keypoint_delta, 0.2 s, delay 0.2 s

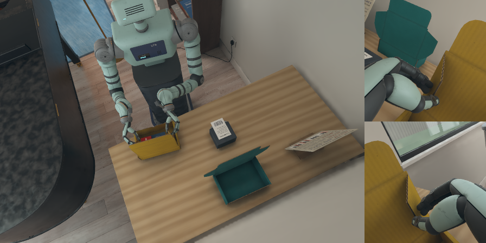R -364 1078 358, 73 38 -57, -62 0 -79, 11, tips 13 28 104, 18 52 106, 7 51 106. L -186 1079 402, -37 38 -85, -92 0 39, 14, tips 13 -27 105, 17 -55 107, 7 -52 105. Base. Camera 1250, -10 92 39, 99 11 0

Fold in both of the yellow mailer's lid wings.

R466501478520501533508501503t500493500i499509499m498507500 L540502498469498518487498500t499506499i500496497m498493500 B500500500
